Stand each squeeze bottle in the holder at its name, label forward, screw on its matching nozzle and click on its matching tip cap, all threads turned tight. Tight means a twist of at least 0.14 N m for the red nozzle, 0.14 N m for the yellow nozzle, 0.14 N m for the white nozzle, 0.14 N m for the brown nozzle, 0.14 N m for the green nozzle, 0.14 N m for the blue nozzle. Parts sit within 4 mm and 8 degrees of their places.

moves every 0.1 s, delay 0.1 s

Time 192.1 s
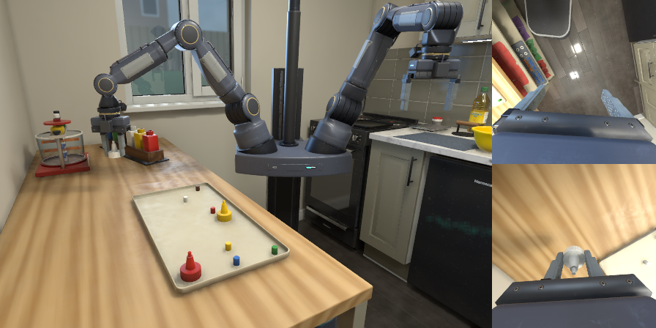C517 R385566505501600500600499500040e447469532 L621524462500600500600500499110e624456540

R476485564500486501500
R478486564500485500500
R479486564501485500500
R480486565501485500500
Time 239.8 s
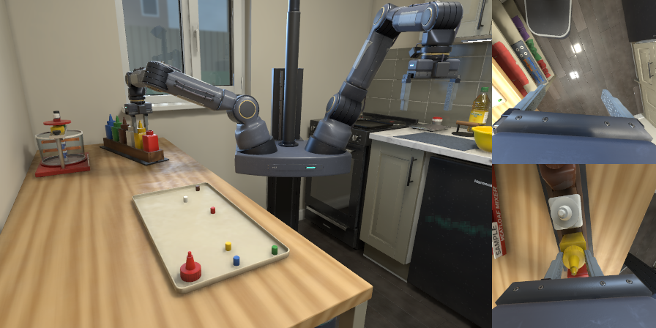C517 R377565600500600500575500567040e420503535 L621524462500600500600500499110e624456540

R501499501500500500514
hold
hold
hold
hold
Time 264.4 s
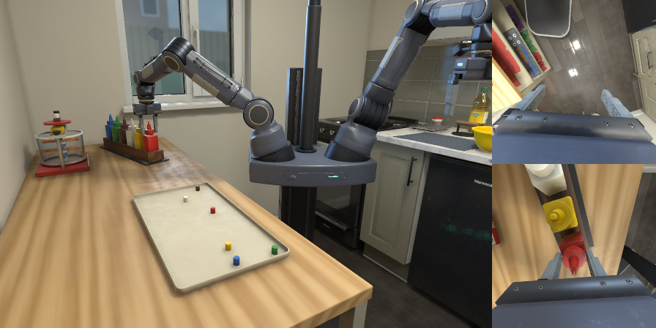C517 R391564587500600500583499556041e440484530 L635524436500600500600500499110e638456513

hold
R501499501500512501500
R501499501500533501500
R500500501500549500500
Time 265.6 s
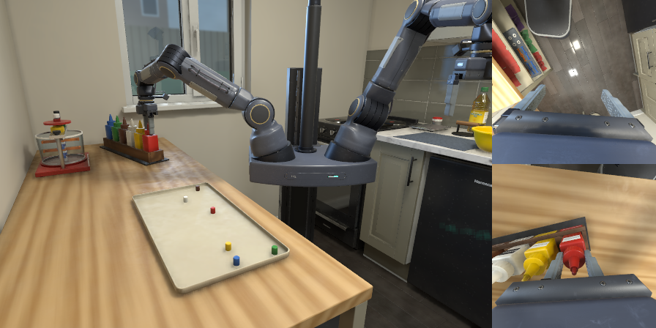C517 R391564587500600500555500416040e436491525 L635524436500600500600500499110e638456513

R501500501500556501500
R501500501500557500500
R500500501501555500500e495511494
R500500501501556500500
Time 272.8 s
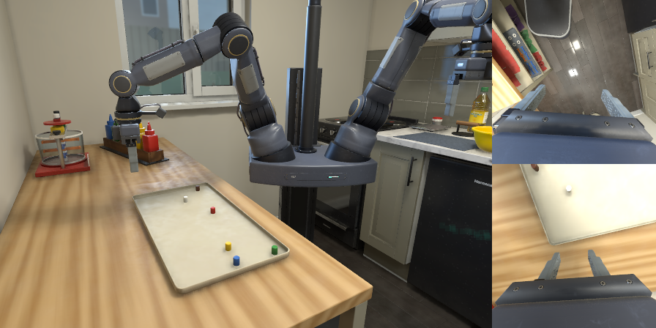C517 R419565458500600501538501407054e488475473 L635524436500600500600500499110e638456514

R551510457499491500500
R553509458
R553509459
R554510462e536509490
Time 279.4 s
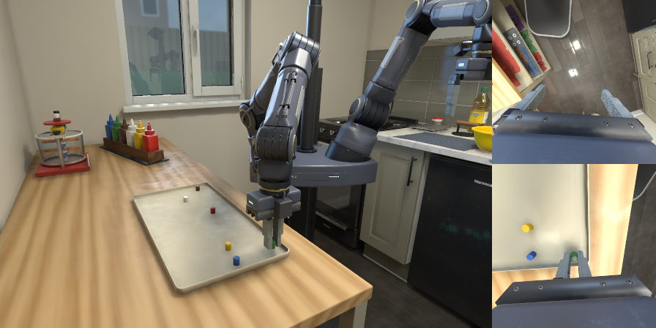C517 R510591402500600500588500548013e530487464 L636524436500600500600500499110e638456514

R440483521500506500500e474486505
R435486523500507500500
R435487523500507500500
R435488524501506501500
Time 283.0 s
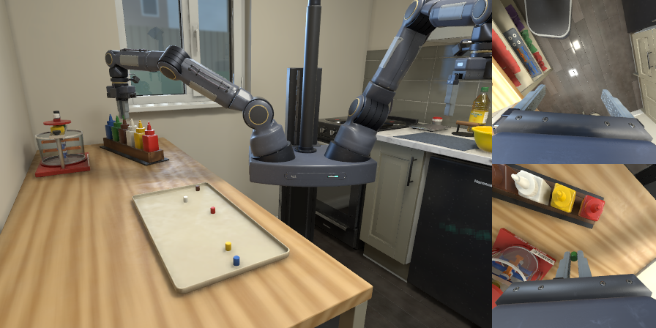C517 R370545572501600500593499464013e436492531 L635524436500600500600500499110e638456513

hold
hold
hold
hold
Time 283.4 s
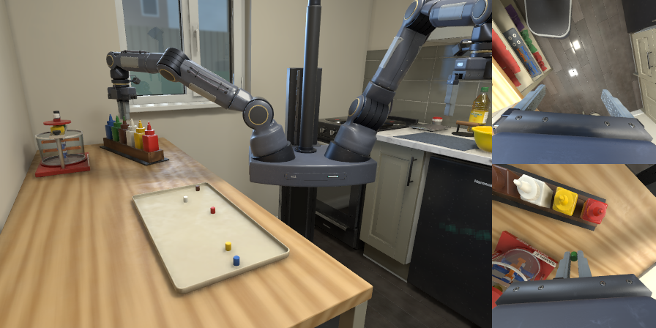C517 R370547574500600500593500463013e435493531 L635524436500600500600500499110e638456513

hold
R502499500
R503499500
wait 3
B498499500
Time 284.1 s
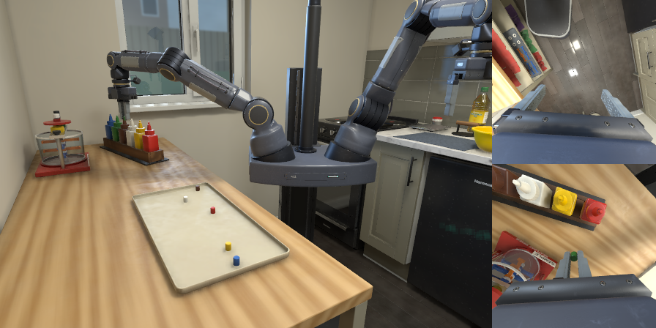C517 R371547574500600500593500463013e435492530 L635524436500600500600500499110e638456513

B491495500
B480489500
B469483500
B459478500
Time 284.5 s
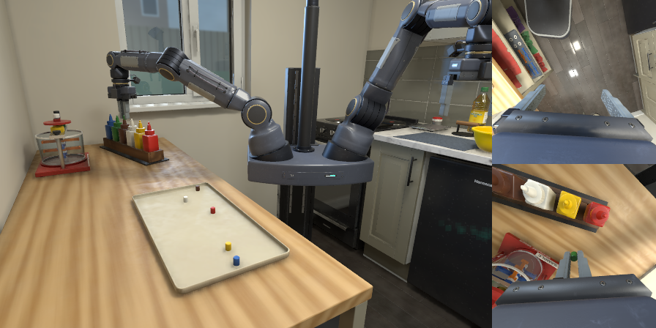C517 R368546579499600501593501463013e434492534 L633524440500600501600500499110e636456517

B452474500
B446471500
R501499500 B442468500
B440467500
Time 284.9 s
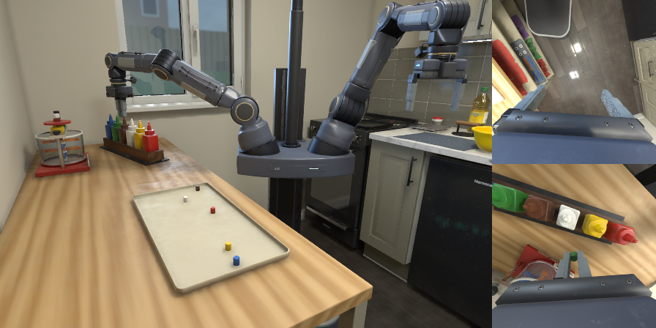C517 R357547600500600500593500463013e424492553 L622524462500600500600500499110e626456536

B440467500
B443469500
B446471500
B454475500
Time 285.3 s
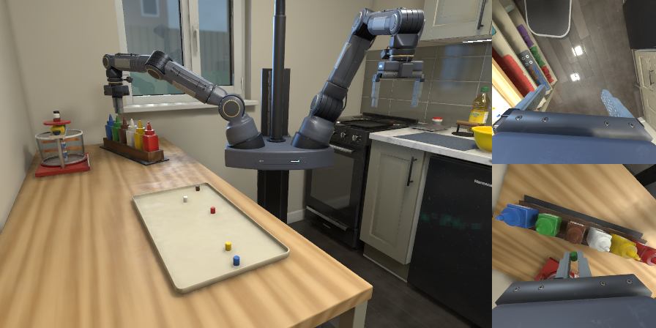C517 R344547625500600500593500463013e410492578 L608524487500600500600500499110e613456561

B460478500
B470484500
B481490500
hold
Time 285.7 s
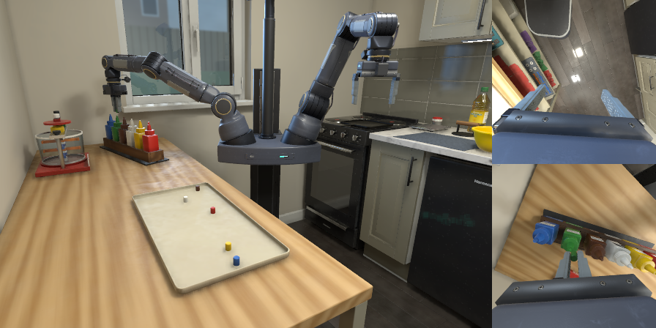C517 R336547639500600500593500463013e402492595 L601524501500600500600500499110e604456578

hold
hold
hold
hold
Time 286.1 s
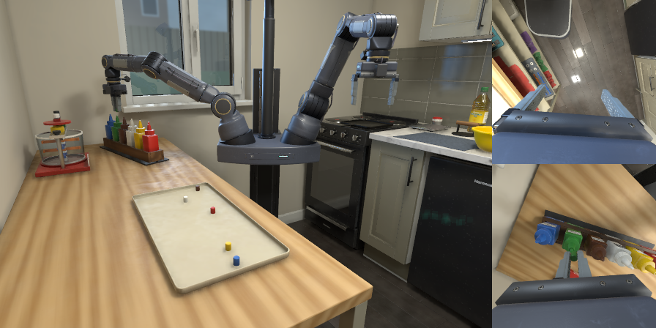C517 R336546640500600501593501463013e401492596 L600524502500600500600500499110e603456580

hold
hold
hold
R499502500
R497505500
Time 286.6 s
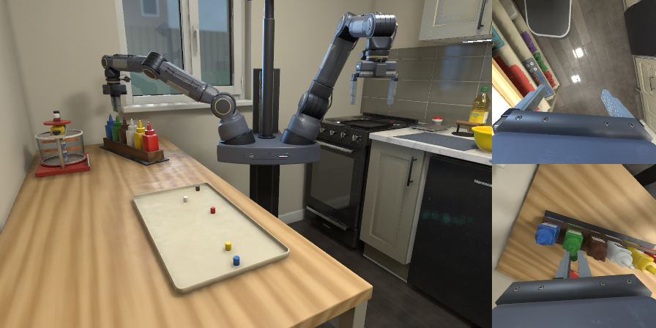C517 R336547640500600500593500463013e401492597 L600524502500600500600500499110e603456580

R497508501
R499509501
R500508500
R501506500
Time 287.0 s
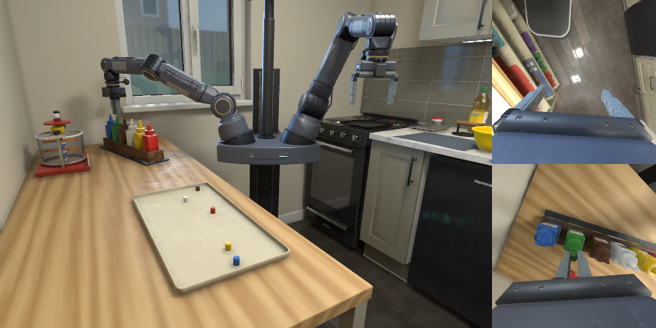C517 R334550640500600500593500463013e400494597 L600524502500600500600500499110e603456580

hold
hold
hold
R501502501
R501505501
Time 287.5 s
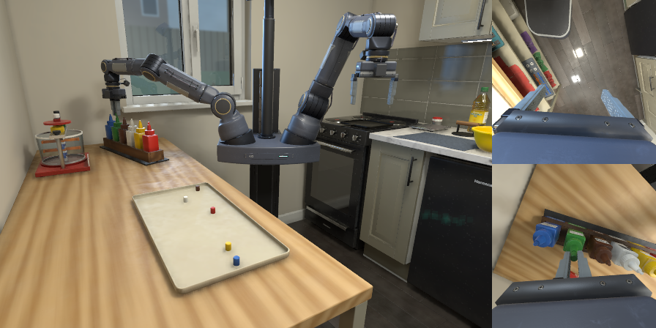C517 R334552640500600500593500463013e399494596 L600524502500600500600500499110e603456580

R501508500
R501508500
R501510500
R501513500499500499500
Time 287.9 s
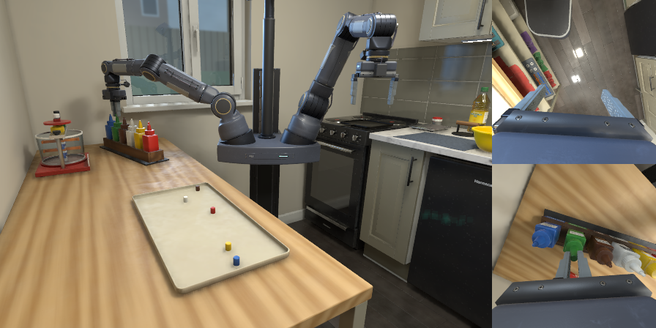C517 R334553640499600501593501463013e399494596 L600524502500600500600500499110e603456580

hold
hold
R501508500
R501503500
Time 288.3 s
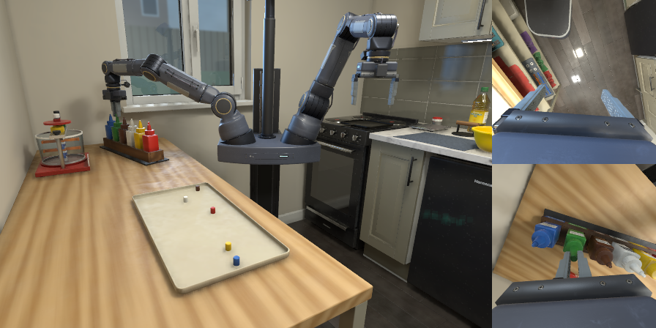C517 R334553640499600500593501463013e399495596 L601524502500600500600500499110e603456580

hold
R501502501
hold
hold
R501499501500500500500
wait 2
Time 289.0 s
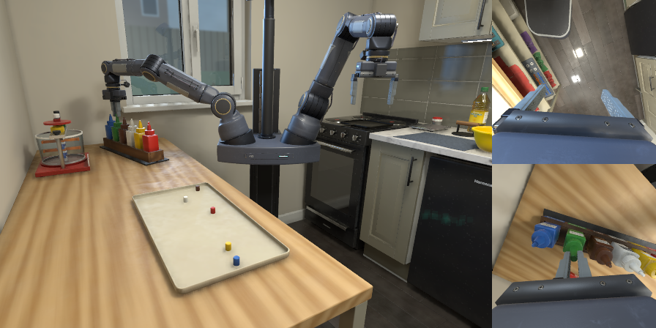C517 R334553640500600500593500463013e399495597 L600524502500600500600500499110e603456580

hold
R501500500500500500510
R501500500500500500508
hold
R501499501
R501496501
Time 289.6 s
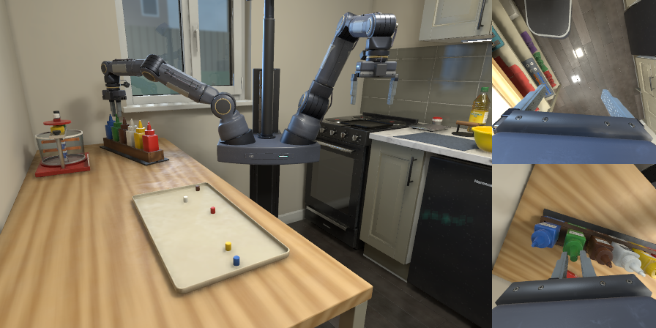C517 R334553640500600500593500463021e399495597 L600524502500600500600500499110e603456580

R501491501
R501487501
R501488501
R502492501
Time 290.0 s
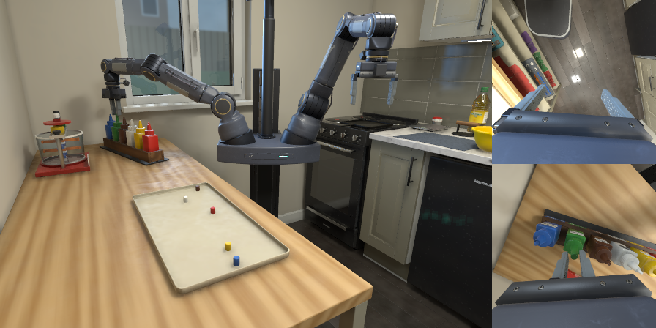C517 R334551640500600500593500463021e400494597 L600524502500600500600500499110e603456580

R501496500
R501498500
hold
hold
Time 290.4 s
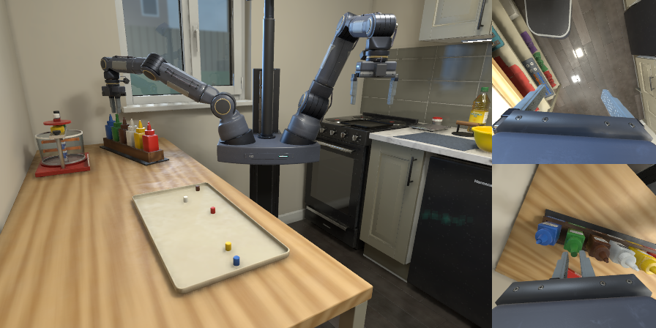C517 R334549640500600500593500463021e400494598 L600524502500600500600500499110e603456580

R501499501500500500479
hold
hold
hold
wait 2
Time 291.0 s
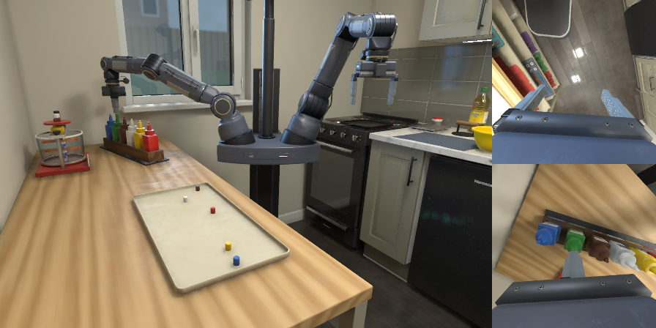C517 R334549640500600500593500463000e400494598 L600524502500600500600500499110e603456580

R501500501
R501502501
R502504501
R502505500
R501505500
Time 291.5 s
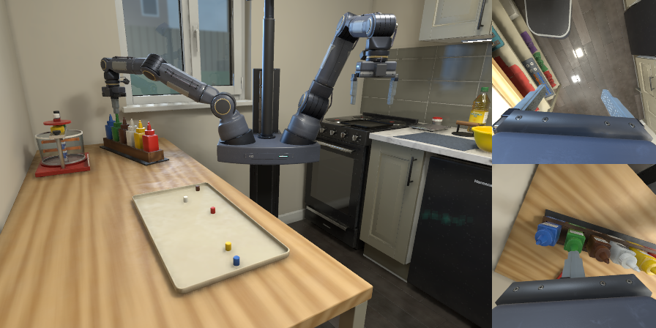C517 R334549641500600500593500463000e400494598 L600524502500600500600500499110e603456580

R501508500
R501510500
R501512500
R500515500
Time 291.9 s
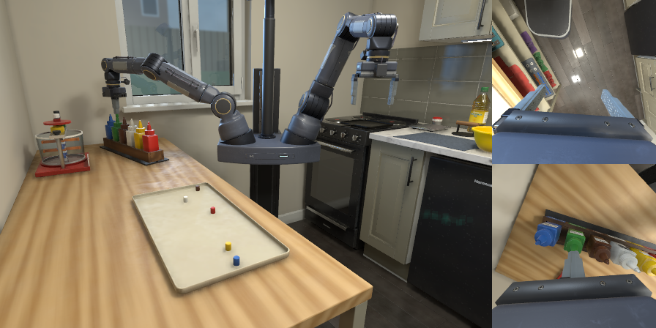C517 R335550641499600500593501463000e400493597 L601524502500600500600500499110e603456580

R500517500
R500519500
R499501501500500500500
R500501501499500499500
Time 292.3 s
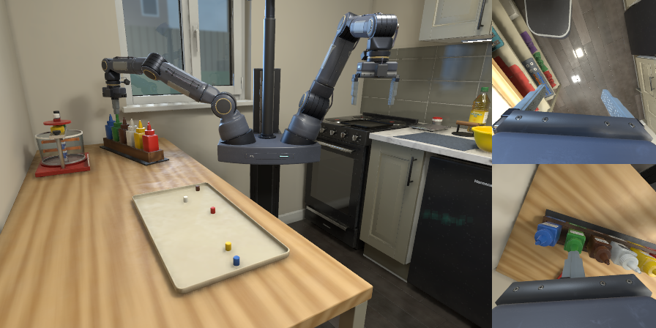C517 R335550640498600501593502463000e400493597 L601524502500600500600500499110e603456580

hold
R501501500500500499500
R501501500
hold
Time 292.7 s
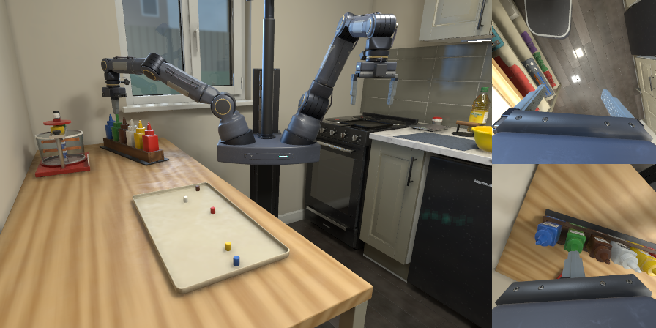C517 R334550641499600500593501463000e400494598 L600524502500600500600500499110e603456580

hold
R502499500
R502494500
R501493501
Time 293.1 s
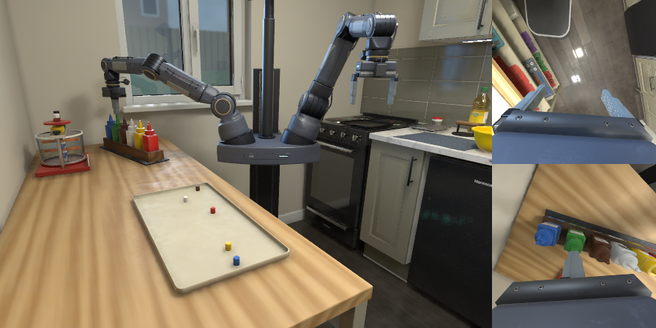C517 R334550640500600500593501463000e400493597 L600524502500600500600500499110e603456580

hold
R501498501
hold
R501499500500500500530
R502496499499500499500
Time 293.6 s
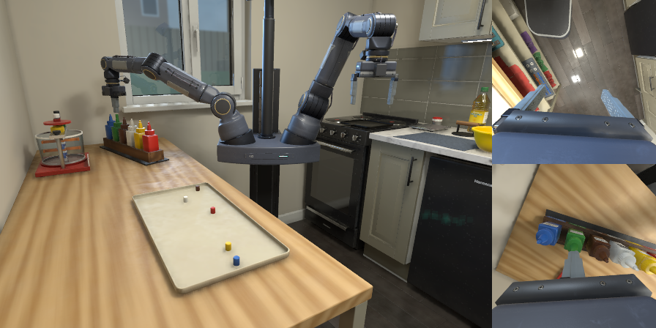C517 R334548641500600500593500463000e400493598 L600524502500600500600500499110e603456580

R503490497
R506489487500499500500
R511493472500497500500
R518500455500496500500
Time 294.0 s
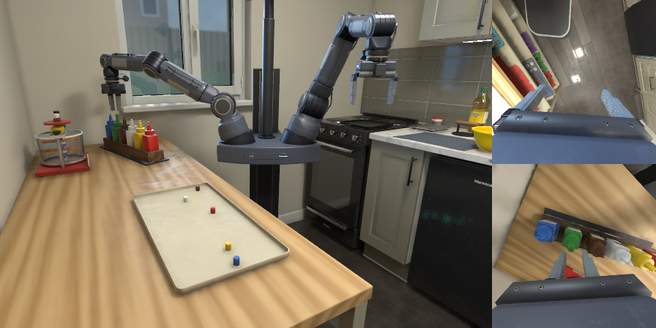C517 R335545637500600500593500464030e401491597 L600524502500600500600500499110e603456580

R522506445500495500500e526471457
R526510440500494500500e531471459
R528511441500494500500e533473467
R530511441500493500500
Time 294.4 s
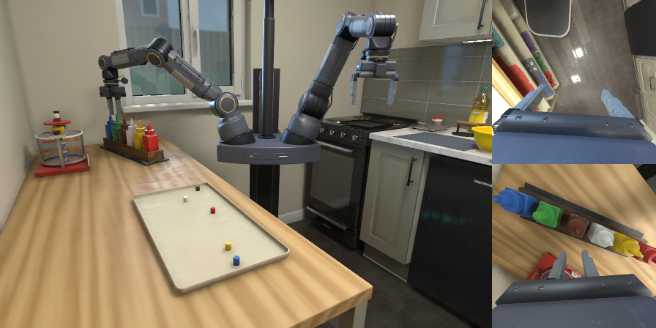C517 R344548614500600500596500471030e411480581 L600524502500600500600500499110e603456580

R532512440500493500500
R534512443500493499500
R536512443500493499500
R537512444499493499500e531482494
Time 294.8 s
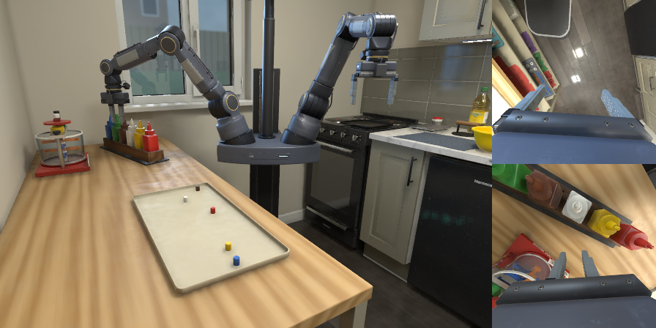C517 R357554590500600500598500481030e426469572 L600524502500600500600500499110e603456580

R538512445499494500500e529485495
R540513446500494500500
R541512447500493500500
R542512449500493500500
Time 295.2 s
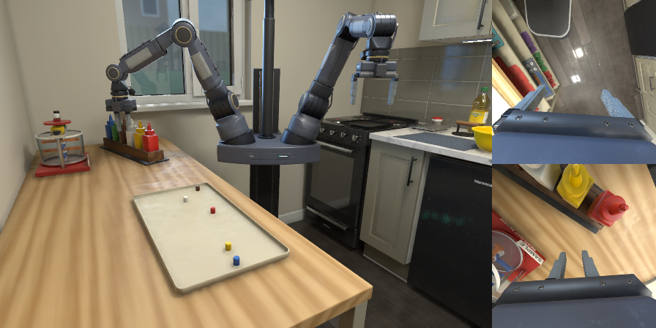C517 R372559567500600500599500489030e438462570 L600524502500600500600500499110e603456580

R544512450499493499500
R545512452499493499500e520496490
R547512454500493500500
R548512455500494500500
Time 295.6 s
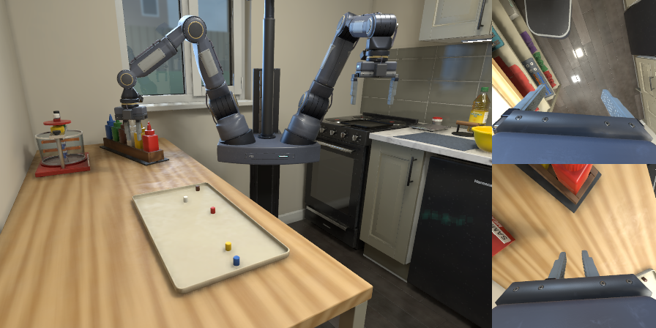C517 R389564545501600500600499500030e447459568 L600524502500600500600500499110e603456580

R549513456500494500500
R552513457499493499500
R553513458499493499500e525503481
R554512461499493500500
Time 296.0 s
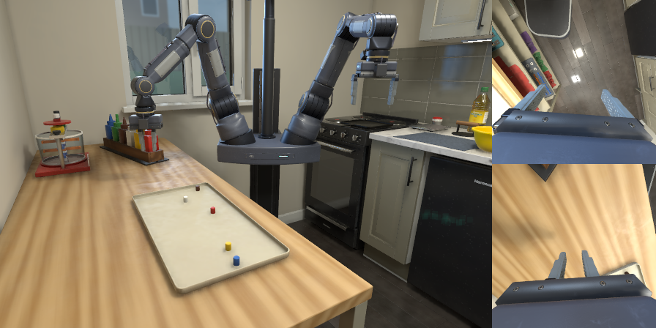C517 R407569529500600500600500508030e456459562 L600524502500600500600500499110e603456580

R555512462500494500500
R556512464500494500500
R557512465500494500500
R556512468499494500500e531510483
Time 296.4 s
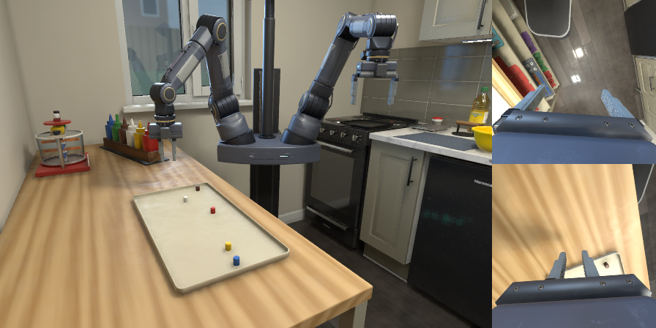C517 R432575511500600500598500518030e467461554 L600524502500600500600500499110e603456580

R551511471499494499500e529511484
R542510476500495499500
R535511480500496499500
R522510487499497500500
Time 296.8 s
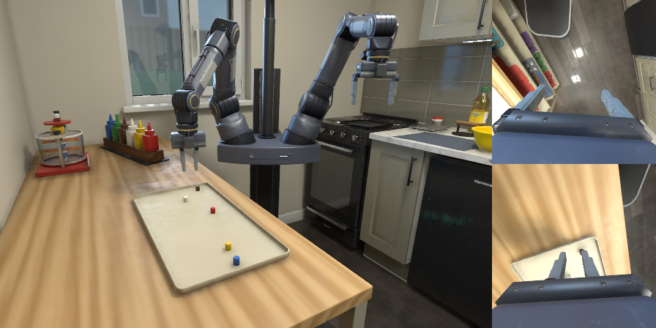C517 R451580499500600501597499525030e479466547 L601524502500600500600500499110e603456580

R512509493
R505506498
R501503500
hold
